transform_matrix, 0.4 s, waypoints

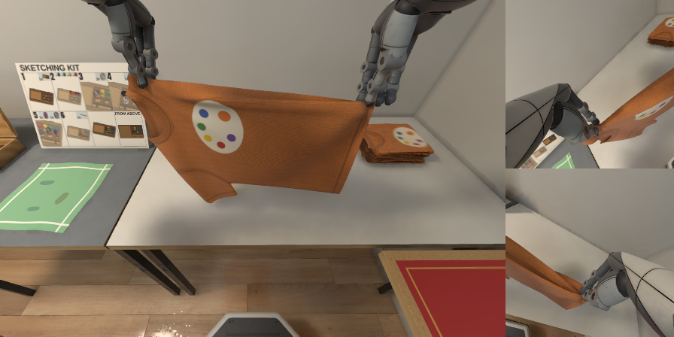R 421 -181 362, -18 3 -98, 97 -18 -19, 0, tips 18 47 133, 27 56 136, 3 51 134, -11 49 131. L 494 193 361, -18 3 -98, -97 18 18, 0, tips 17 -40 135, 26 -54 136, 2 -53 135, -11 -50 131. Base. Head 0 46. Camera 135 0 500, 69 0 -72, 0 -100 0
right matrix: 0.186 0.966 -0.182 0.421 0.983 -0.183 0.035 -0.181 0.000 -0.185 -0.983 0.362; gripper: 0.000; thumb: 0.018 0.047 0.133; index: 0.027 0.056 0.136; middle: 0.003 0.051 0.134; ring: -0.011 0.049 0.131
left matrix: -0.186 -0.966 -0.177 0.494 -0.982 0.184 0.031 0.193 0.003 0.179 -0.984 0.361; gripper: 0.000; thumb: 0.017 -0.040 0.135; index: 0.026 -0.054 0.136; middle: 0.002 -0.053 0.135; ring: -0.011 -0.050 0.131
base: 0.000 0.000 0.000
head: 0.001 0.805

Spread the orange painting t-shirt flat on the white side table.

right matrix: 0.056 0.978 -0.202 0.414 0.998 -0.054 0.015 -0.198 0.004 -0.203 -0.979 0.361; thumb: 0.024 0.086 0.110; index: 0.018 0.028 0.121; middle: 0.006 0.041 0.128; ring: -0.011 0.052 0.132
left matrix: -0.060 -0.977 -0.204 0.437 -0.998 0.061 0.005 0.182 0.007 0.204 -0.979 0.361; thumb: 0.023 -0.085 0.109; index: 0.018 -0.027 0.122; middle: 0.006 -0.041 0.128; ring: -0.011 -0.052 0.132
